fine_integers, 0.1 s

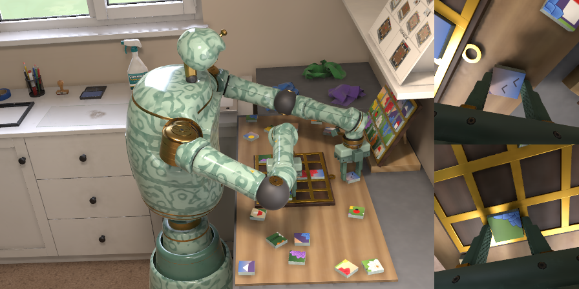R 375 -91 39, 1 -4 -100, 100 8 0, 49. L 598 37 26, -1 -1 -100, 90 44 -1, 46. Base. Camera 433 -1594 1099, -15 85 -50, 99 13 -8
37523,-9137,3876,21088,22833,-411,4890,59811,3668,2637,-16631,-26647,258,4580,0,0,0

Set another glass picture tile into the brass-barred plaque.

37502,-9205,4626,21086,22834,-410,6137,59806,3740,3374,-16629,-26650,256,4378,-4,-1,0
